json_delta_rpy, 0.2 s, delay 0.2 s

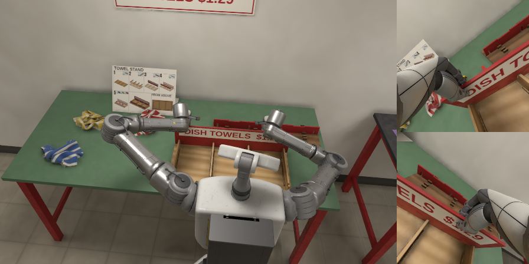R 646 -156 172, -1 1 -100, 100 0 -1, 3, tips 17 39 135, 25 58 135, 7 59 136, -11 58 131. L 645 274 172, -1 0 -100, -100 0 1, 3, tips 17 -39 135, 24 -58 135, 6 -59 135, -11 -58 132. Base. Camera -608 98 1363, 71 6 -70, 10 -99 1

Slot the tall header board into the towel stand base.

{"right": {"position": {"x": -0.6, "y": -0.1, "z": -4.7}, "grip": 0.00}, "left": {"position": {"x": -0.3, "y": 0.2, "z": -4.7}, "grip": 0.00}}
